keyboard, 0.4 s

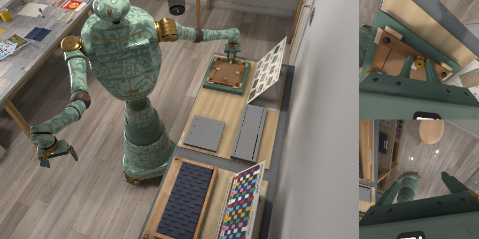R -576 1108 660, 1 100 1, -97 1 -24, 110. L 282 1426 1647, -1 100 0, 100 1 3, 33. Base. Camera 1510, -5 79 62, 100 6 0

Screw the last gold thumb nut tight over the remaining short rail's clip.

L> q44
